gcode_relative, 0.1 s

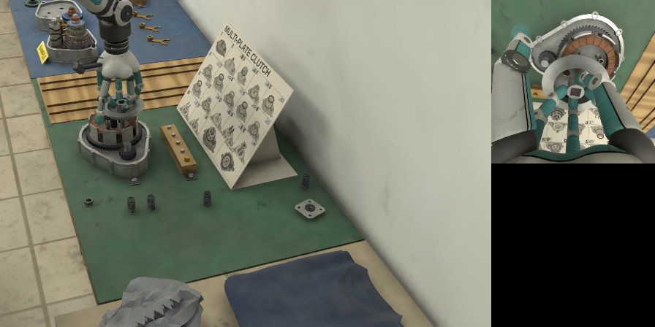R 518 329 961, 1 -1 -100, 73 68 0, 81, tips 0 -95 145, 16 -5 149, 15 20 148, -15 21 148, -16 -5 149. Base. Camera 200 -1163 1859, 34 74 -58, 92 -38 6

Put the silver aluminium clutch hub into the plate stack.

G91 G1 X-5.5 Y7.7 Z0.1 A0.1 B0.0 C0.3 S66.4
